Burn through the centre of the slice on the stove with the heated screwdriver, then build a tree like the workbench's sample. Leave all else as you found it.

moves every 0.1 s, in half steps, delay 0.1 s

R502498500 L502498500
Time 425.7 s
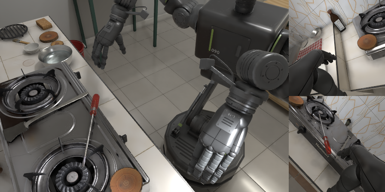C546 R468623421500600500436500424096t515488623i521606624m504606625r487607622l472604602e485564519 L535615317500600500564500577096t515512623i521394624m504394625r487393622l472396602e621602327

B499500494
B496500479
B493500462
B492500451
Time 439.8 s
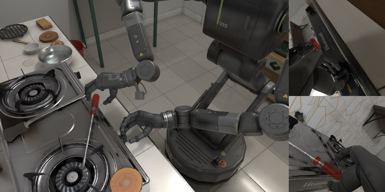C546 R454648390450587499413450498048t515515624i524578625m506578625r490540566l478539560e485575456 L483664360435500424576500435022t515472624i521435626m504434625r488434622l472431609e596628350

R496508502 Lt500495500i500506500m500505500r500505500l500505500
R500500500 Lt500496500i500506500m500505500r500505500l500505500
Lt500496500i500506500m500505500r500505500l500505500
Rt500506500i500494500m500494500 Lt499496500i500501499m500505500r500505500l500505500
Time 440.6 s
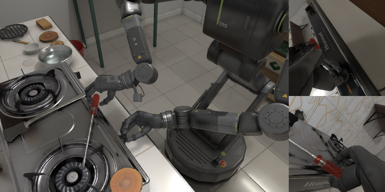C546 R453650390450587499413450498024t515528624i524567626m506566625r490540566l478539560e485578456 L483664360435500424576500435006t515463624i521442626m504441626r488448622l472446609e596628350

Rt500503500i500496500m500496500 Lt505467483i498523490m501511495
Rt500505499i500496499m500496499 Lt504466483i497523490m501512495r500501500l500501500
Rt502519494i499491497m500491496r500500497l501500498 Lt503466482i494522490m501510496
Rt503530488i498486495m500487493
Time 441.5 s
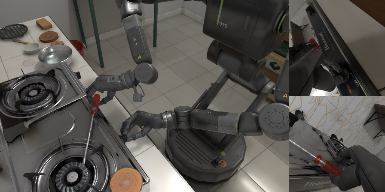C546 R453650390450587499413450497018t515531624i523564625m506563625r490540561l479539556e485578456 L483664360435500424576501435005t515462624i521443626m504442625r488450622l472448609e596628350

Rt502517495i499491497m500491497l500500498 L502498500504498502500
Rt501515495m500492497r500501497l500500498 L502498500510498506500
Rt501514496i499492498m499493497l500501498 L502498500516500512500
Rt501513496i499493498 L502496500524500518500
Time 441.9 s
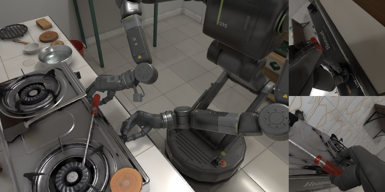C546 R453650390450587499413450498018t515530624i524563625m507563625r490540558l479540553e485578456 L483664360435502424576508435005t514462624i521443626m504441626r488450622l472448609e597629350

Rt501514496r500501499l500501499 L502496500530498520500t506467483m500512495
Rl500501499 L502496500532498522500m500514494
Rr499501499 L502494498532498522500
L502494498534498522500t510466482i498520491m501516493e500512512
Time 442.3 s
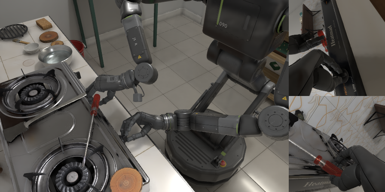C546 R453650390450587499413450498018t515530624i524563625m506563625r490541557l478541552e485578456 L483665361434508426573530438006t512463624i521445626m504439626r488450622l472448609e598633352

L502494496534498524500
Rt501515496r500502499 L504494496534498524500t511465482i498518492
L504496496534496522500
L502496496534496522500t513465482i498517492m499519492
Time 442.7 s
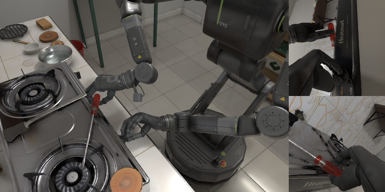C546 R453650390450587499413450498018t515530624i524563625m506563625r490543556l478541551e485577456 L483664361432515429566554448006t511463624i521447625m506437627r487450622l472448609e599636355

L502496496534498522500
L504494494534498522500
L506494492534496522500t518464481i503516493m499519491
L506496492534496524500e492510516
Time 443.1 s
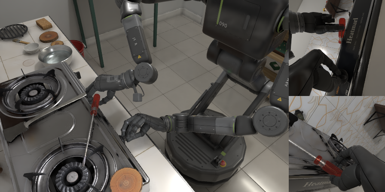C546 R453650390450587499413450498018t515530624i524563625m506563625r490543556l478541551e485577456 L482664361429520433556574463006t508464624i517447625m505437627r487449622l472448609e598639358

L506496492534496524500
L506496492534496522500
L506496492534496522500
L506498492534496522500t518464481r500499500
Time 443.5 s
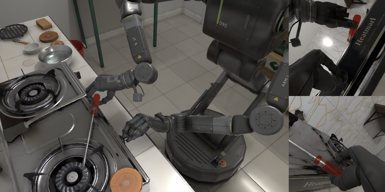C546 R453650390450587499413450498018t515530624i524563625m506563625r490543556l478541551e485577456 L482664361425524439541590485006t510464624i517446625m503438627r487450622l472448609e597642362

L504498492534496522500
L506498492534496522500
L506500494534496522500
L504500494534496522500
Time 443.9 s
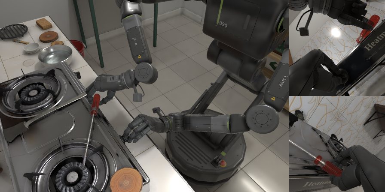C546 R453650390450587499413450498018t515530624i524563625m506563625r490543556l478541551e485577456 L483664361422526443528596504006t511464624i517446625m503439627r487449622l472448609e596644365

L504502494534498522500
L504502494534498522500t518464480
R502498500 L504502494528498516500
Rt502514496m500494498 L504502494516498508500
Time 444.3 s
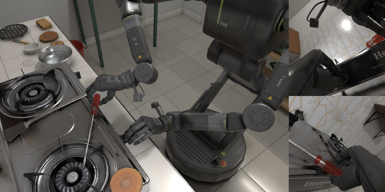C546 R453650390450587499413450498018t515530624i524563625m506563625r490543556l478541551e485578456 L483664361417525450512595527006t512464624i517446625m503439626r487449622l472448609e595646370

hold
hold
hold
hold
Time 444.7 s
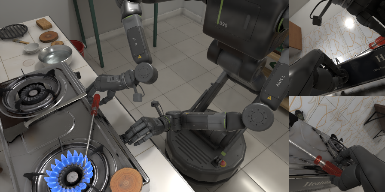C546 R453650390450587499413450498018t515530624i524563625m506563625r490543556l478541551e485578456 L483664361417525450511595529006t513464624i517445625m503439626r487449622l472448609e595647370

R502498498
hold
hold
hold
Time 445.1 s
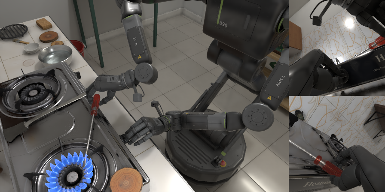C546 R453650390450587499413450498018t515530624i524563625m506563625r490543556l478541551e485578456 L483664361417525450511595529006t513464624i517445625m503439626r487449622l472448609e595647370

L502502496506498502500
L502502496510498504500
L502502496514498506500
L504502496516498508500
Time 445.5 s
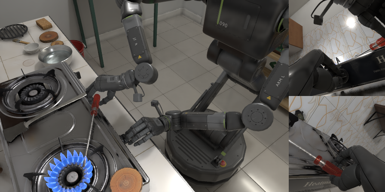C546 R453650390450587499413450498018t515530624i524563625m506563625r490543556l478541551e485578456 L483664361417525451509594532006t513464624i517445625m503440626r487449622l472448609e595647370

L502502496512498506500
hold
L502502498
hold
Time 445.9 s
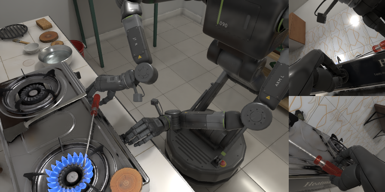C546 R453650390450587499413450498018t515530624i524563625m506563625r490543556l478541551e485578456 L483664361416524452505593537006t513464624i517445625m503440626r487449622l472448609e595647372

Rt502516495i499492498m500493497 Lt513473488i503515494m501512494r500501500
Rt503524492i498489497m499489496 Lt505490497i501505498m500504498
Rt503524491i498488496 Lt500501500i499499500m500499500r500499500l500499500
Rt503525491i498487496m499488495 Lt499501500m500499500r500498500l500498500
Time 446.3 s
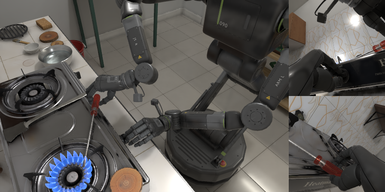C546 R453650390450587499413450497018t515531624i523564625m506563625r490543556l478541551e485578456 L483664360416524452505593537008t513465624i519444626m503439626r487450622l472448609e595648372

Lt500502500i499499500m500498500r500497500l500497500
Lt500502500i499498500m500498500r500496500l500497500
Lt501505499i499494499m500495499r500492500l500494500
Lt501508500i501487499m501491499r500487500l500489500
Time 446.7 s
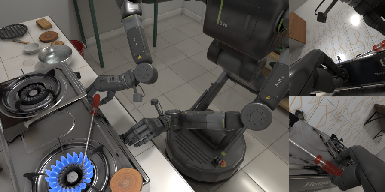C546 R453650390450587499413450497018t515531624i524564625m506563625r490543556l478541551e485578456 L483664360416525452505592538015t513468624i517440626m503436626r487444622l472444609e595648372

Lt502507500i501488499m501491499
Lt501504501i502494500m501495500r500492500l500492500
R502496500 Lt501501500i502498500m501500500l500494500
R502484500 Li503502500m500504500
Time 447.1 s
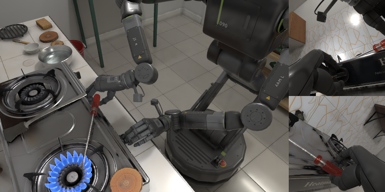C546 R453650390450587499413450497018t515531624i524563625m506563625r490543556l478541551e485578456 L483664360416525452505592538030t514474624i519430625m504428625r487433622l472432609e595648372

R502468500 Li502502500m500504500
R502448502 Lm500503500
R502432502 L504498502m500503500
R498416500500500502500e500450516 L514498510494500496500e508498488
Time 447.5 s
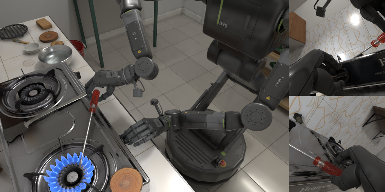C546 R453640390450587499413450497017t515531624i524563626m506563625r490543556l478541551e484572458 L483664360416525452505592538027t515474624i521432625m504432625r487432622l472430609e595648372

R494410498502496504500e502444516 L528496518488500490500
R486418496506492510500e506452518 L536488516490500486500i500501500
R476426496510486514500e504458518 L538478510494502486500
R466442494512482520500e500476516 L536466496504502486500m500499500
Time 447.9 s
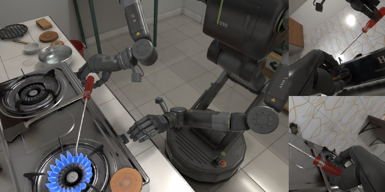C546 R450625389446584499416446492017t515531624i524563626m506563625r490543556l478541551e485564461 L488663363418528450512594533026t515474624i521433625m504433625r487432622l472430609e599647368

R462456490514478522500e492498520 L532458484514502484500
R460456484516476526500e490504522 L526440472524504484500
R462458482516474526500e488510522 L522436464530504486500
R464456480516474526500e488510524 L522434456534504486500
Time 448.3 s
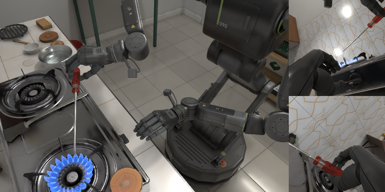C546 R441615387433574499429435473017t515531624i524563626m506563625r490543556l478541551e484561465 L495654359421543457524587543026t515474624i521433625m504432625r487432622l472430609e609645359

R468456478514474526500e490508520 L520438450534504486500
R472456474516474526500e494504512 L521448440536504486500
R474454472516476524500e496500512 L519456430536504486500
R476454468516476524500e494508512 L519464418536504486500
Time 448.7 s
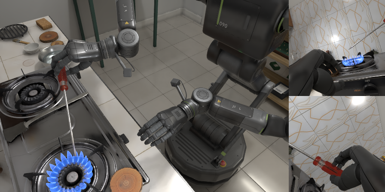C546 R434606381421561493449428453017t515531624i524563626m506563625r490543556l478541551e482562469 L499643348425560472533570563026t515474624i521433625m504432625r487432622l472430609e616636349

R482454466514474526500 L517470412534504484500
R486454464514474526500e496506506 L515474412532502486500
R488452462516474526500e498504502 L517476416532502486500
R492454460516476524500e502498496 L515480428528502488500
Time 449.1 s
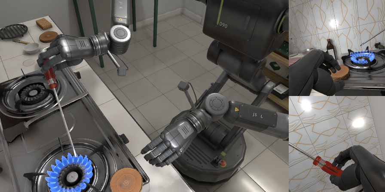C546 R430596373413547485472428437017t515531624i524563626m506563625r490543556l478541551e481563471 L502638330432573490541549577026t515474624i521433625m504432625r487432622l472430609e622623339

R498456458516476524500e506492490 L511482444522502492500
R502454456514474526500e508488486 L506488468
R506460456516474526500e504498492 L504496492504500498500
R510458454516474524500e502506490
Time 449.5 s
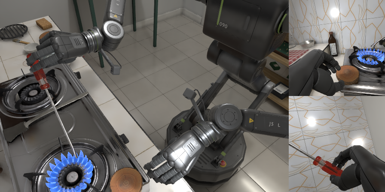C546 R429587362409533473498433425017t515531624i524563626m506563625r490543556l478541551e482561469 L504635320435576501544537582026t515474624i521433625m504432625r487432622l472430609e625614335

R512462454516474524500e504504486
R516464452516474524500e508498480
R522458452514474526500e510494476
R528470452516474526500
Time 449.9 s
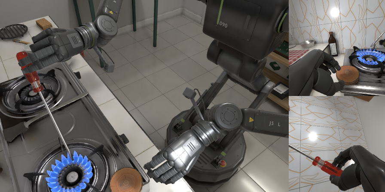C546 R432578350411519458526447419017t515530624i524563625m506563625r490543556l478541551e484561465 L504635321436577501544536582026t515474624i521433625m504432625r487432622l472430609e625614335

R528470450516474524500
R532472452516476524500
R536476454514476524500
R540478454514474524500
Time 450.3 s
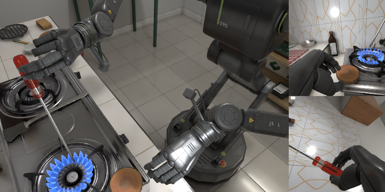C546 R439572338417509444549463421017t515530624i524563625m506563625r490543556l478541551e486562460 L504635320436577501544536582026t515474624i521433625m504432625r487432622l472430609e625614335

R540482456516476524500
R534486468512480520500e500550478
R528492480508486514500e498556484
R522494486506492510500e500576484
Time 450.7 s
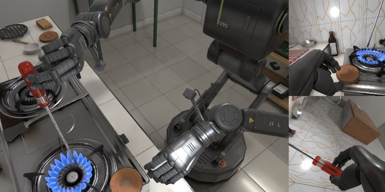C546 R446570330425504434564479426017t515530624i524563625m506563625r490543556l478541551e486572456 L504635320436577501544536582026t515474624i521433625m504432625r487432622l472430609e625614335

R520492490504492510500e504578478
R516494492504490510500
R526490484506486514500
R540494474510482518500
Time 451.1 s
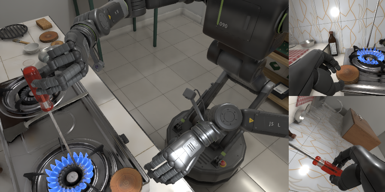C546 R449569327429503429570485430017t516530624i524563625m506563625r490543556l478541551e487583452 L504635321436577501544536582026t515474624i521433625m504432625r487432622l472430609e625614335

R544500472512482520500
R536508476510484516500t502525490m500489496
R524514486506490512500
R514518496504494506500
